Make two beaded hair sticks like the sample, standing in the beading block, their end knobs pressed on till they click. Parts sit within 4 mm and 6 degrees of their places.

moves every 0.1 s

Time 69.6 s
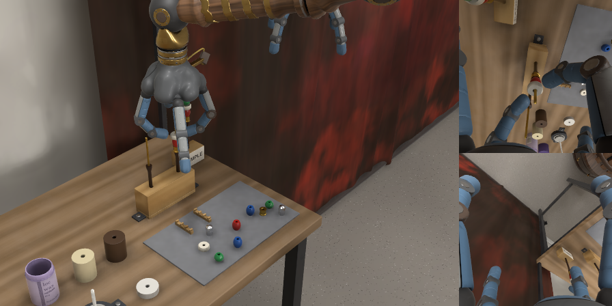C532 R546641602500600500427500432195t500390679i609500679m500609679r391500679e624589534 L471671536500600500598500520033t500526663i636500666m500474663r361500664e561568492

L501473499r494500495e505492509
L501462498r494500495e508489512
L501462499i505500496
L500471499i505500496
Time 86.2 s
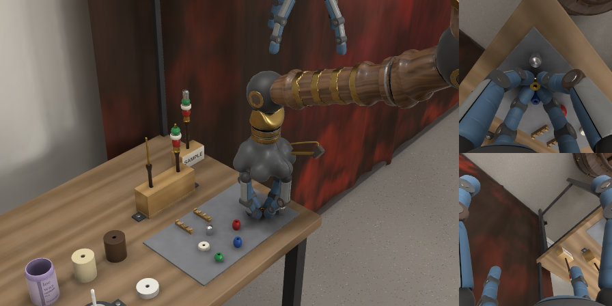C532 R546641602500600500427500432195t500390679i609500679m500609679r391500679e623589535 L518705516500600500572500430013t500516679i517500680m500483680r483500680e588587454

Lt500497498i496500497m500504497r504500497
Lt500496497i493500495m500508495r507500495
hold
Lm501507497r507500497
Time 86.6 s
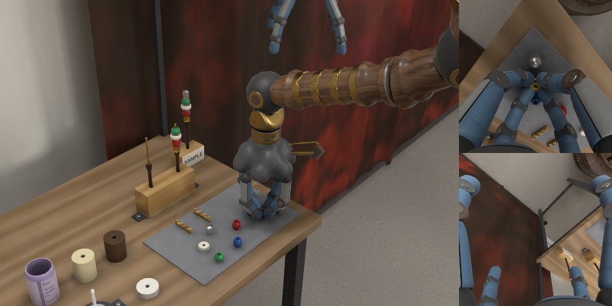C532 R546641602500600500427500432195t500390679i609500679m500609679r391500679e623589535 L518705516500600500572500430011t500515679i515500679m499484679r484501679e588587454

Li494500497m501506497r506499497
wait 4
L500499499
hold
hold
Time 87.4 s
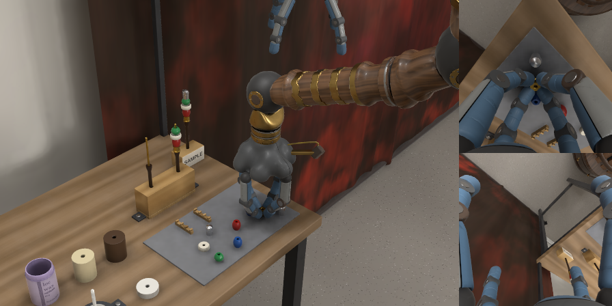C532 R546641602500600500427500432195t500390679i609500679m500609679r391500679e623589535 L518705516500600500572500430011t500515679i515500679m499484679r484501679e588587454

L500490499i494501498m502506497r507498497
L499479499
L494468499500497500500
L487460499500494500500
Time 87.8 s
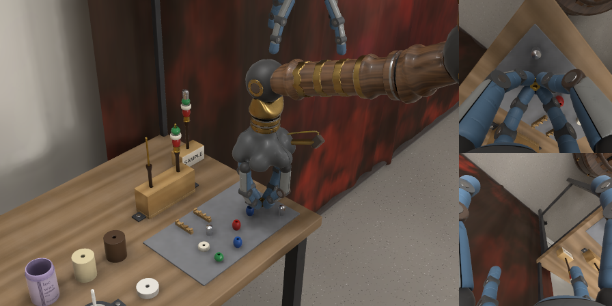C532 R546641602500600500427500432195t500390679i609500679m500609679r391500679e623589535 L518699516500600500572500431012t500515679i516500680m500484679r485500679e591586454

L480457501500492500500
L472458501499491500500
L467460501499490500500
L464462502500489500500
